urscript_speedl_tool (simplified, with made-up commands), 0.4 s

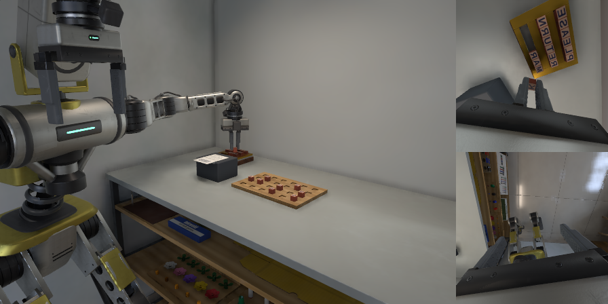R -215 60 490, 0 100 0, -45 0 -89, 110. L 28 311 1297, 0 100 0, 98 0 22, 15. Base. Camera 396, 0 25 97, 100 0 0

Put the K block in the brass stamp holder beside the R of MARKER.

right: speedl(in_tool([0.000, 0.000, 0.000, 0.00, 0.00, 0.00]), a=5)
right: rq_move(0)
left: speedl(in_tool([0.135, -0.033, 0.001, -0.02, 0.00, -1.19]), a=5)
left: rq_move(255)
set_base([0.000, 0.000, 0.000])
